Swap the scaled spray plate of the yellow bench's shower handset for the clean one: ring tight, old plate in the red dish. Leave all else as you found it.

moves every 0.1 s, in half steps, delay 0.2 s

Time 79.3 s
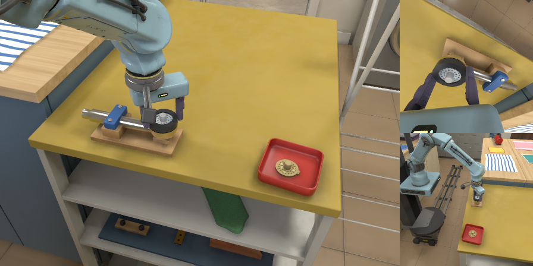C542 R477612386500600500402500482058e444523323

R510502525499608497500e485514533
R517502521499610497500
R521502517499610497500
R524502514499610497500
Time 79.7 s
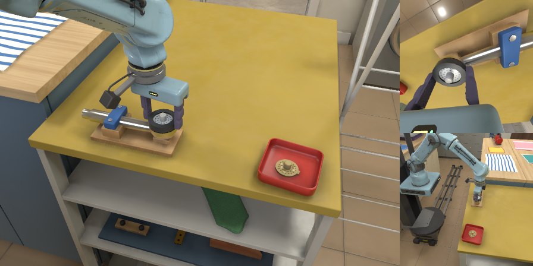C542 R478612391499600500420499560058e440525330

R527502508497610496500
R528502502496608498500
R529502496496608498500
R528502491496610498500
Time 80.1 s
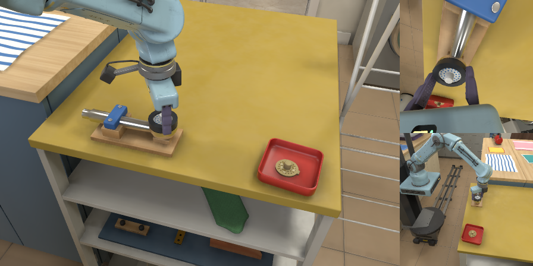C542 R483612394499600501490499600058e437529336

R527502486496610498500
R523500480496610498500
R518500475498608499500
R513502473497608501500e487500509
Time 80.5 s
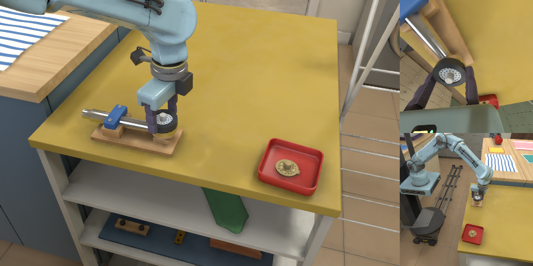C542 R489613393500600501567499574058e434531340

R507500470497610501500e485498508
R503500470497610501500
R497500470498604499500
R494500475498592499500
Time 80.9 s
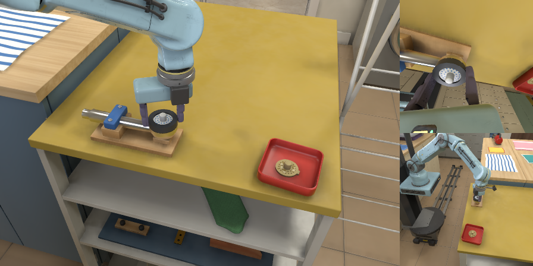C542 R491613387500600501600500501058e430530342

R492500479499578502500
R491500482500566500500
R491500487500552500500
R492500489499540502500
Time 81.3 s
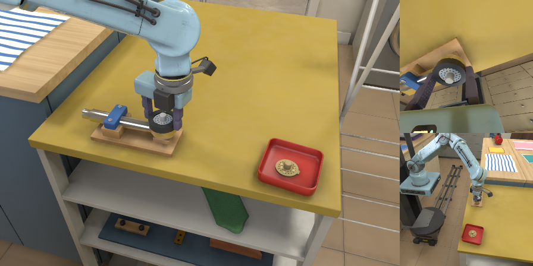C542 R490613383500600501580500440058e424530345

R494500493500532500500
R499500497500520500500
R501500498
hold
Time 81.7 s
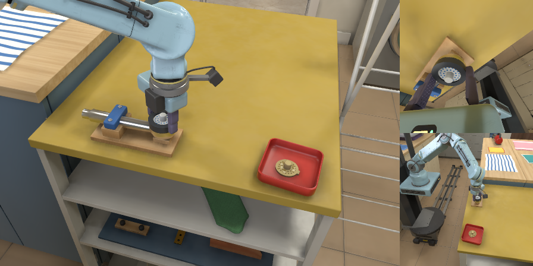C542 R488613381500600501562501422058e422530346

hold
R504500495498506499514
R505496494
R505482494
R501464498503504499500
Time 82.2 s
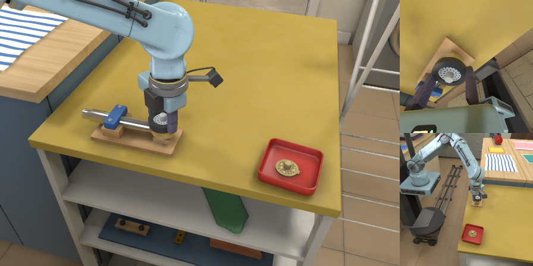C542 R488613381500600500561500421061e422530346

R497438496512502488500
R495416491524502478500
R490408489534500470500e444408427
R490416489538500467500
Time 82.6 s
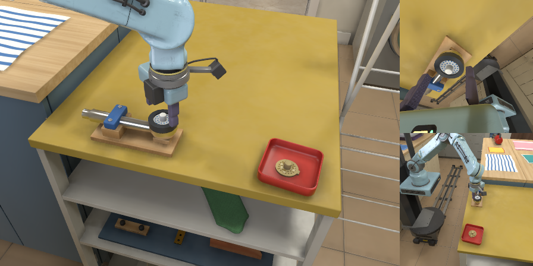C542 R489603380506600506560502420072e416520340

R491436491532500473500
R494458495522500482500
R499480497510500489500
hold
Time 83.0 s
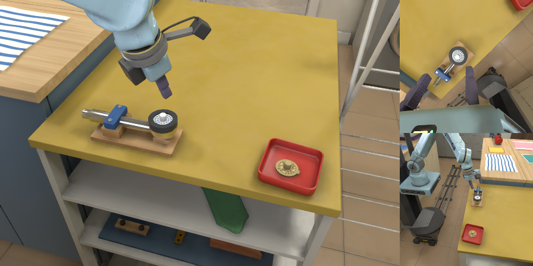C542 R487586378526592531561509421072e408506326

R500500500500500500500
hold
hold
hold
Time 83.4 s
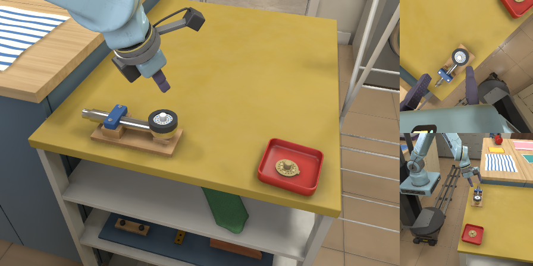C542 R486585377529590533561510421072e407505325

hold
hold
hold
hold
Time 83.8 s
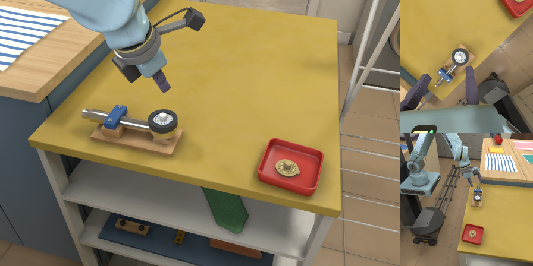C542 R486585377529590533561510421072e407505325

hold
hold
hold
hold
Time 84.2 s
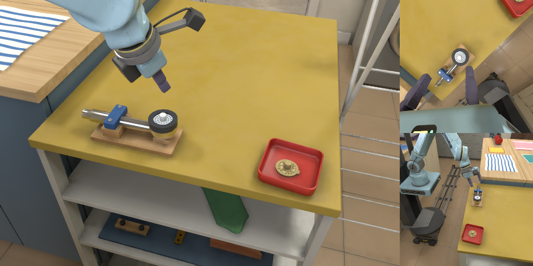C542 R486585377529590533561510421072e407505325

done
